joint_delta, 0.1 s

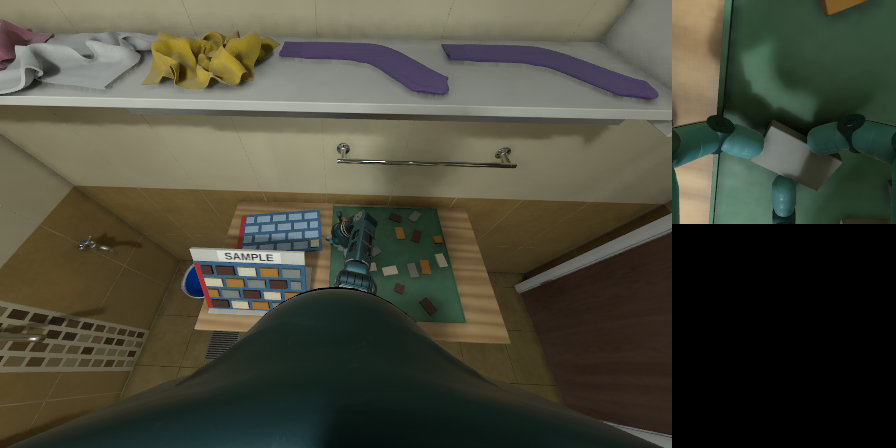R joints 13 26 55 40 -79 89, 525 -29 14, 0 0 -100, -33 -94 0, 36, tips 0 -25 135, 24 14 137, -24 14 137. Torso joints 781. Base. Head 0 57. Camera 100 0 863, 54 0 -84, 0 -100 0

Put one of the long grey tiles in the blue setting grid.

R487490552495467526485t500503499i491495495m510496495 B500500500 E501500
